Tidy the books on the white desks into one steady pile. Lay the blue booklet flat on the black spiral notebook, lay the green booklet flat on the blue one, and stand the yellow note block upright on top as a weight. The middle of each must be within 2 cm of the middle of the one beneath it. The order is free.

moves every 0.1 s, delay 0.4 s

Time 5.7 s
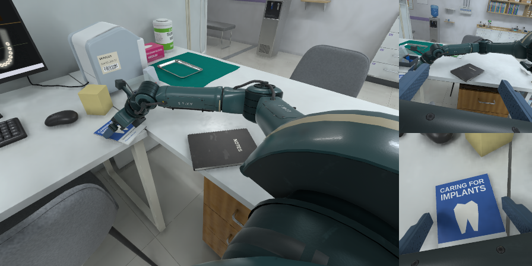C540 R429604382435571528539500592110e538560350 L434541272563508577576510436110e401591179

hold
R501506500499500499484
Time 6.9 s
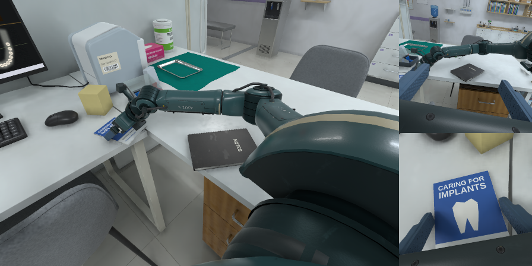C540 R429605382435570529539499592104e538560350 L434541272563507577576511436110e401591179

R550488489500491500500
R553496487500490500500
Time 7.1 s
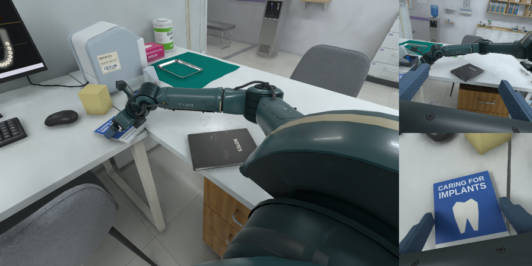C540 R431600382435571528539500592104e541558350 L434541272563508577576510436110e401591179

R554499486500490500500
R553501486500489500500
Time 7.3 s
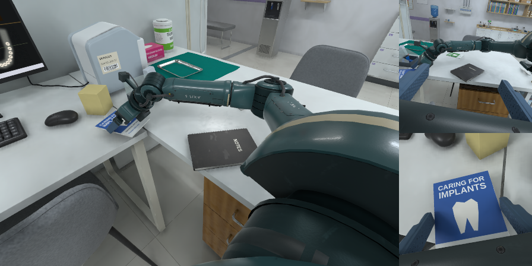C540 R438593380434571525534500594104e550554350 L434541272563507577576511436110e401591179

R553501486500489500500
R554501486500489499500
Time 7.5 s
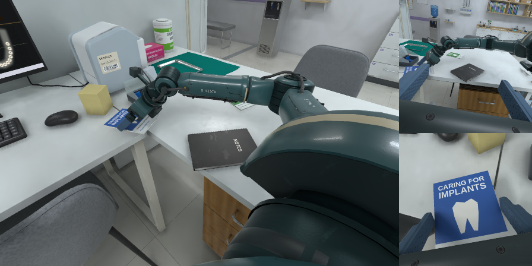C540 R449591378432571520528500596104e562551347 L434541272563507577576510436110e401591179

R554501486500489499500
R552502486500489500500
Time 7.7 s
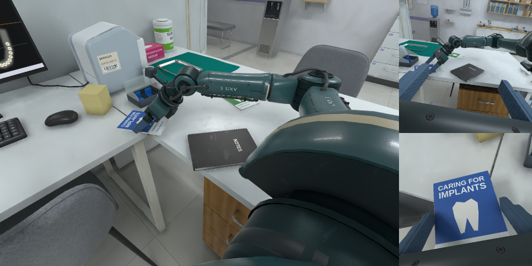C540 R461591375431571515521500598104e572547342 L434541272563507577576510436110e401591179

R553502486500490500500e529479470
R555501487500490500500e527483468
